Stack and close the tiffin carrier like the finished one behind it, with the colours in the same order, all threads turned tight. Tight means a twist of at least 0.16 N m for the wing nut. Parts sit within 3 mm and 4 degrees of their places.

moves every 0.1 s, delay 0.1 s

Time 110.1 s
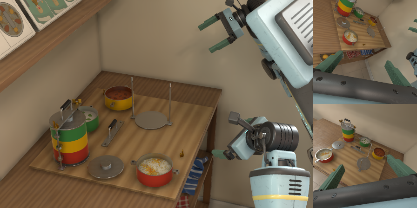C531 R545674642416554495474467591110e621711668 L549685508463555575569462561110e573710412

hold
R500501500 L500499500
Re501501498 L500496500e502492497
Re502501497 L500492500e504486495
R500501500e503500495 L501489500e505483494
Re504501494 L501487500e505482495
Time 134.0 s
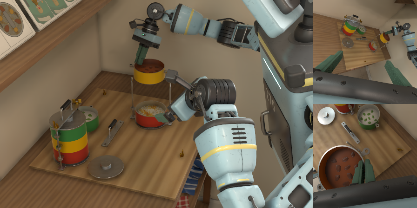C531 R484714670467589467430500571005e575680669 L511658511462555575568462563110e551675411

R502500472498499499500e504507498
R502500471498499499500e503507498
R502500474e502506498
R502501482499499499500
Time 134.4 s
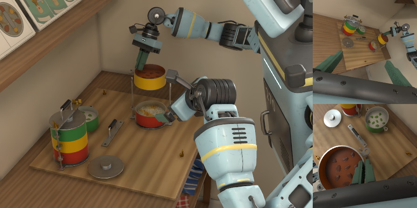C531 R484714659468588466429502570005e576683669 L511658511462555575568462563110e551674411

R501502489
R501505494499500499500
R501506498
R501507500
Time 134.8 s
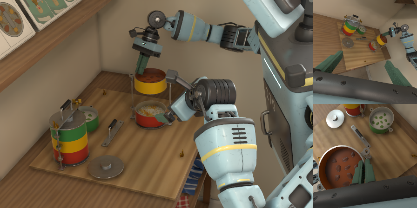C531 R485716655469588465429503570005e577684668 L511658511462555575568462563110e551674411

R500507500
R500504500
hold
hold
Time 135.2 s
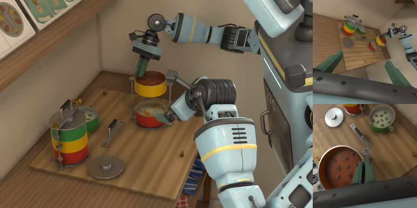C531 R485718655469588465429503570005e577685668 L511658511462555575568462563110e551674411

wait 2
R500507500
R501516500
R501525499
R500530500
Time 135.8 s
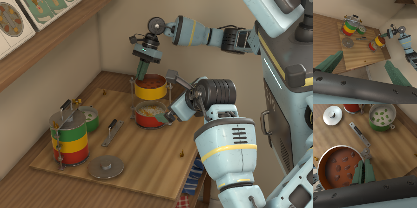C531 R485725655469588465429503570005e578687667 L511658511462555575568462563110e551674411

R501532499499500499500
R501529500
R501522500
R500515500
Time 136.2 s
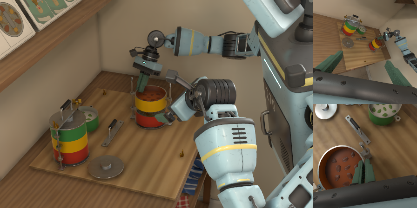C531 R485738656469588465429503570005e578691665 L511658511462555575568462563110e551674411

R500511499
R501508499
R501504500
hold
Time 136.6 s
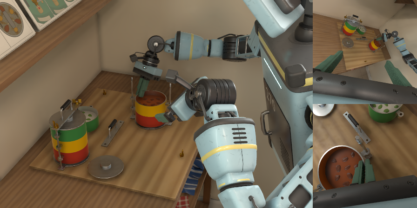C531 R485741655469588465429503570005e578693664 L511658511462554575568462563110e551674411

hold
R500503500500500500521
hold
hold
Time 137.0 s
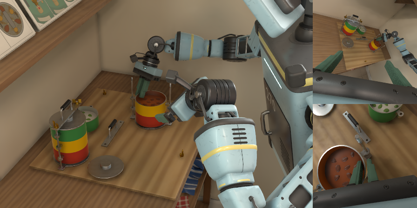C531 R485741656469588465429502570026e578693664 L511659511462555575568462563110e551674411

hold
hold
hold
R502492501500500499503
R502484503500501499500e502495503
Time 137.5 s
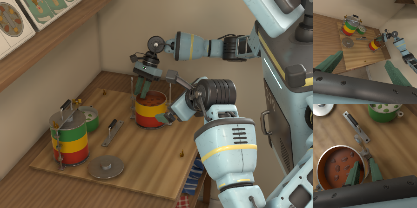C531 R485740655469588465429503570028e578692664 L511659511462555575568462563110e551674411

R497478508500504500500e500494503
R492480512500509500500
R481481519500517501500
R470482523500525501500
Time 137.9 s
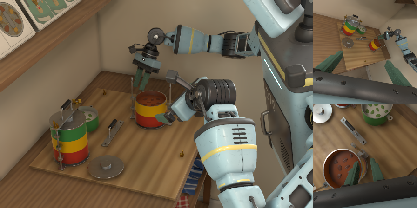C531 R481732661464588470440503580029e576690665 L511658511462554575568462563110e551674411

R459485519501530500500
R452487512501533500500
R449493502501535500500
R449499493501536500500e455505469
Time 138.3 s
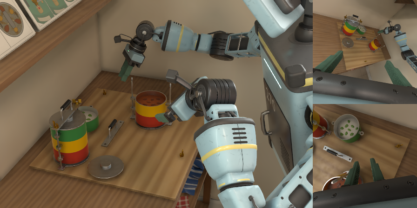C531 R462726667455589490484502599029e561689659 L511658511462555575568462563110e551674411

R453508485501535500500
R459517479502534500500
R470525474502534500500
R480531471502533500500e475503469
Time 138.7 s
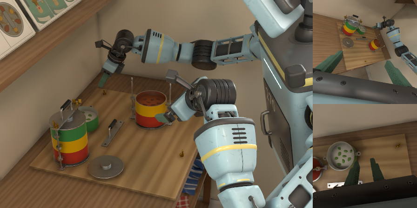C531 R444733658457589515535501594029e544691642 L511658511462555575568462563110e551674411

R489531474501529500500e480498476
R494526480501525500500e483496479
R497520485501518500500e486495483
R498515490500512500500e490496487
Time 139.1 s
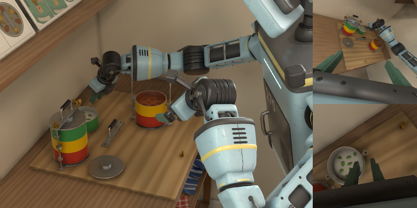C531 R441745649466589531567499575029e536690633 L511658511462555575568462563110e551675411

R499506495500506501500e495497493
R500502498500502500500e499499498
hold
hold
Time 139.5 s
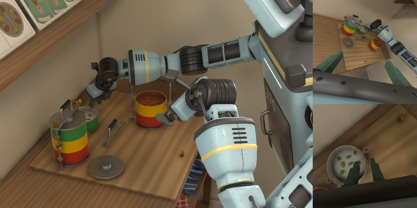C531 R441747648468589533571499571029e535689631 L511659511462555575568462563110e551675411

R499507502
R498514504500500501500e497497497
R497516503e495495496
R497513504e494494494
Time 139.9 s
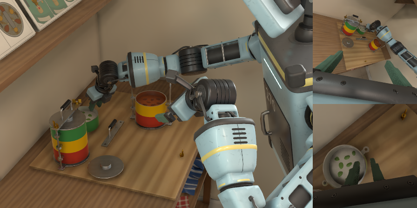C531 R440751649467588533571500571029e534688630 L511658511462554575568462563110e551674411

R498512503e495497492
R498508503e496499493
hold
hold
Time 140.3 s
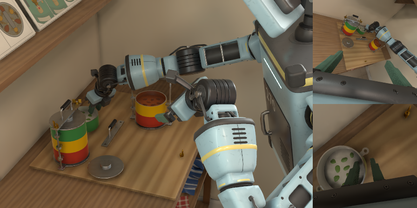C531 R439755650467588533571500571029e532687627 L511659511462555575568462563110e551675411

R500499500
hold
R500501500500500500472
hold
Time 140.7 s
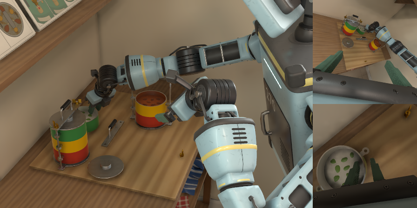C531 R439755650467588533571500571021e532687627 L511658511462555575568462563110e551674411

hold
hold
R500498500
R500491501
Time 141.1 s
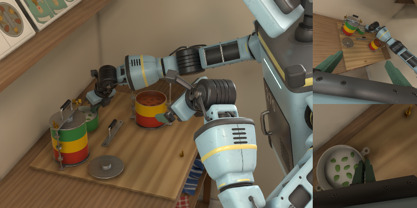C531 R439755650467588533571500571005e532687627 L511658511462555575568462563110e551674411

R501483502500499500500
R503479508500496500500
R507480515499492501500
R511480524499488501500
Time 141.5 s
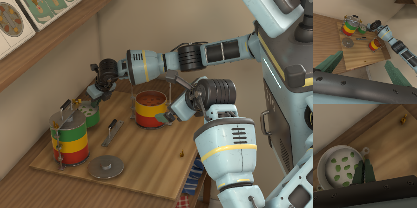C531 R441747653465588531566500575005e536686635 L511658511462554575568462563110e551674411

R513480530500485500500
R514478533500483500500
R514477533499482501500
R514477533499482501500
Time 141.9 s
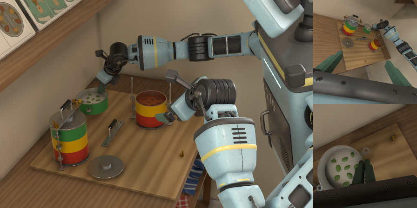C531 R446738667459589521545500589005e546683650 L511658511462554575568462563110e551674411

R514477533500482501500
R514477532500482500500
R514477531500482500500
R514477530499482500500
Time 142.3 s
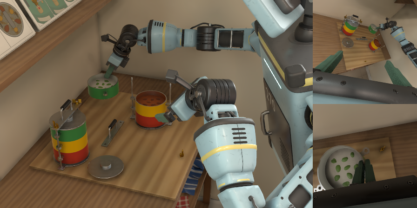C531 R452728681454588509519500598005e552677658 L511658511462554575568462563110e551674411

R515478529499482500500
R517480527500482501500
R520485525500481500500
R525490523500481500500
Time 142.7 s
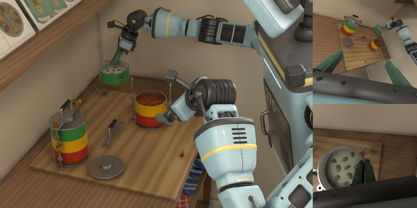C531 R460720694454588496491500600005e554671662 L511658511462555575568462563110e551674411

R528495518500482500500
R530498511500483500500
R530499502499483500500
R527497489499483500500
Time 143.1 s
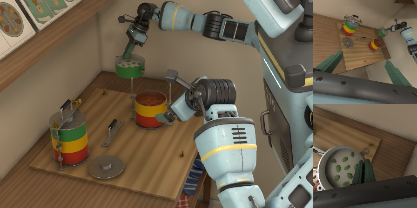C531 R472719699456588484465500594005e562670666 L511658511462555575568462563110e551674411

R523494476499483500500
R518492465500483500500
R513491460500483500500
R510491462499485500500
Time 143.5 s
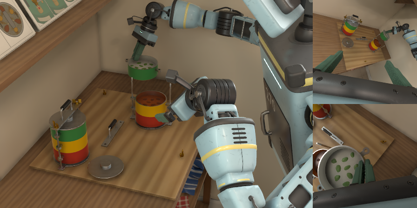C531 R481716685461588474442499581005e574668672 L511658511462554575568462563110e551674411

R508492468499488499500
R506494476499491499500
R504496484499494500500
R502497492499497500500
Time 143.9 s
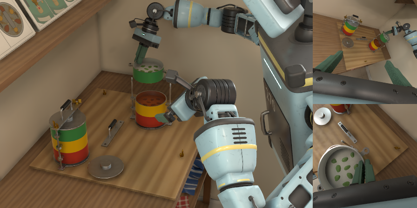C531 R483714674466588468431500572005e577666673 L511658511462555575568462563110e551674411

hold
hold
hold
R501500492499500499500
R502500484
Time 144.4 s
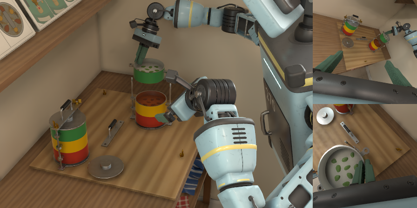C531 R483714673466588467430500572005e577666673 L511658511462555575568462563110e551674411

R503500477499500499500
R503499473498500498500
R503499472
R502500475
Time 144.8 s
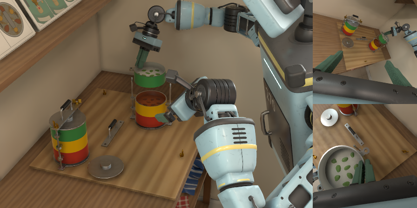C531 R485714663468588466430502572005e579665674 L511658511462555575568462563110e551674411

R502501481499499499500
R501502488
R501504494
R501506498
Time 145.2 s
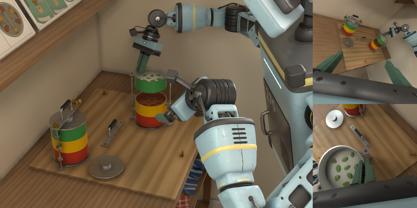C531 R485715656469588465430503571005e579665674 L511658511462555575568462563110e551674411

R501507500
R500507500
R500504500
R500501500
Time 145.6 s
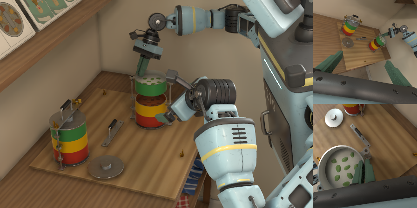C531 R485719655469588465430503571005e579666674 L511658511462555575568462563110e551674411

hold
hold
R501505500
R500511500499501500500
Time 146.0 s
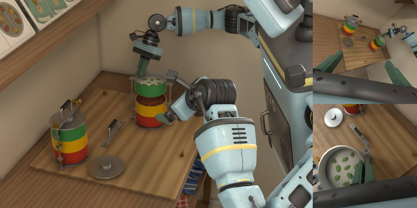C531 R485720656469588465430503571005e579666674 L511658511462555575568462563110e551674411

R500516499
R500517499
R501514500
R500510500
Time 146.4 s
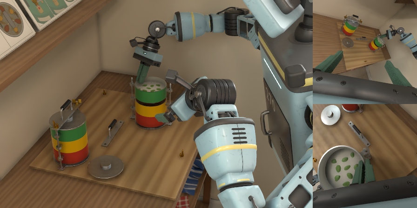C531 R485727655468588465430503571005e579669674 L511658511462555575568462563110e551674411

R500508500
R500507500500500499500
R501503500
hold
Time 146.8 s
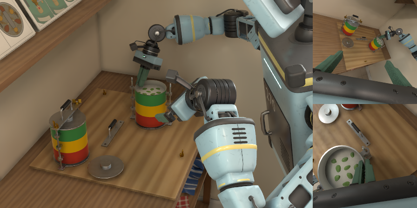C531 R485729655468588465430503571005e579670673 L511658511462554575568462563110e551674411

hold
R500502499500500500521
hold
hold
hold
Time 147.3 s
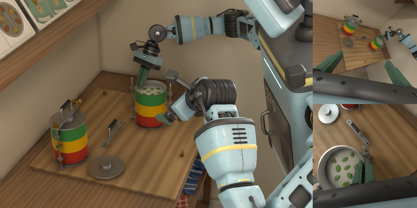C531 R485729655468588465430503571005e579670673 L511658511462555575568462563110e551674411

hold
R500502500
hold
hold
